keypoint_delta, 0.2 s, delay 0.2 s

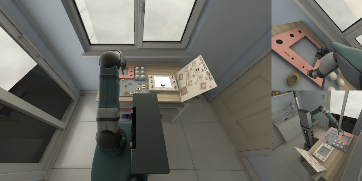R -134 666 787, 0 100 0, 0 0 100, 54, tips 15 13 124, 21 81 126, 4 82 125. Base. Head -90 52. Camera 1528, 0 79 62, 100 0 0

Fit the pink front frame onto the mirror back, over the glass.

R501500500499500495499500504t500500500i500500500m500500500 B551500500 E501500
